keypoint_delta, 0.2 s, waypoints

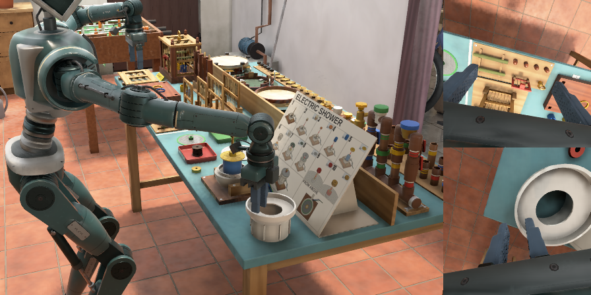R 93 677 1169, 0 100 0, 54 -1 84, 25. L -336 538 2042, 0 100 0, -39 0 92, 110. Base. Camera 791, 0 41 91, 100 0 0

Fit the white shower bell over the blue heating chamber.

R500520500500500500500500500 L500500500 B500500500
